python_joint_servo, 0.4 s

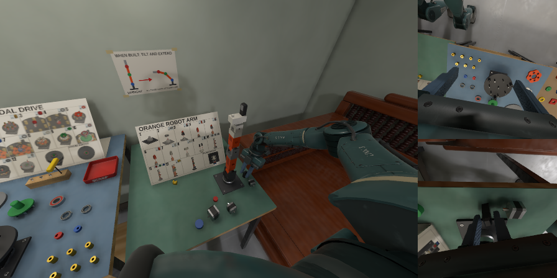R joints 74 54 -112 64 -59 59 72, 467 -378 32, -9 33 -94, -96 -26 0, 25. L joints 32 117 -17 127 118 -90 26, 274 393 379, 0 0 -100, 0 100 0, 110. Torso joints 381. Base. Head -22 38. Camera 109 -32 621, 73 -29 -62, -37 -93 0
right.servo_j([1.300, 0.946, -1.950, 1.123, -1.038, 1.033, 1.248])
right.gripper.move(0.025)
left.servo_j([0.551, 2.035, -0.293, 2.221, 2.063, -1.562, 0.456])
left.gripper.move(0.110)
torso.move(0.381)
base.move(0.000, 0.000, 0.000)
head.move(-0.383, 0.667)

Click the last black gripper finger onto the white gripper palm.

right.servo_j([1.283, 0.935, -1.947, 1.105, -1.032, 1.024, 1.237])
right.gripper.move(0.000)
head.move(-0.381, 0.667)
